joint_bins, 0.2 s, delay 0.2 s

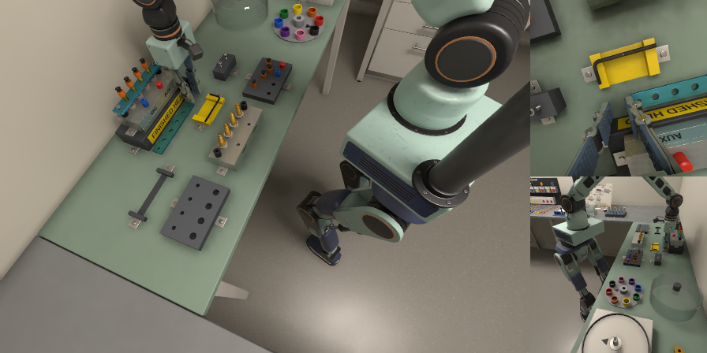R joints -13 48 23 87 -23 49 19, 526 269 885, 1 0 -100, -42 91 0, 26. Torso joints 375. Camera -26 465 1430, 35 -27 -90, -68 -73 -5

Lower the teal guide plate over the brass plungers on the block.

119 129 128 126 129 129 136 48 128
